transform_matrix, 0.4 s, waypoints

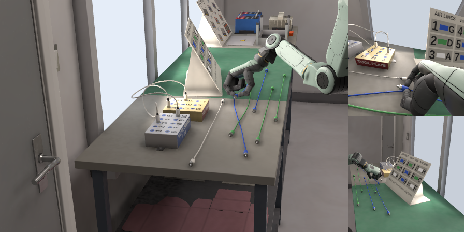R 496 -278 26, 11 39 -91, 96 -27 0, 0, tips 20 43 128, 25 69 131, 8 54 76, -14 52 67. Base. Camera 274 1637 673, 23 -91 -35, -97 -23 -4
matrix: 0.247 0.963 0.110 0.496 0.881 -0.270 0.389 -0.278 0.404 0.001 -0.915 0.026; gripper: 0.000; thumb: 0.020 0.043 0.128; index: 0.025 0.069 0.131; middle: 0.008 0.054 0.076; ring: -0.014 0.052 0.067
base: 0.000 0.000 0.000

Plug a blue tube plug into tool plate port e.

matrix: -0.044 0.999 0.003 0.530 0.996 0.044 0.073 -0.255 0.073 0.006 -0.997 0.045; thumb: 0.022 0.050 0.125; index: 0.026 0.061 0.126; middle: 0.008 0.053 0.076; ring: -0.014 0.051 0.067
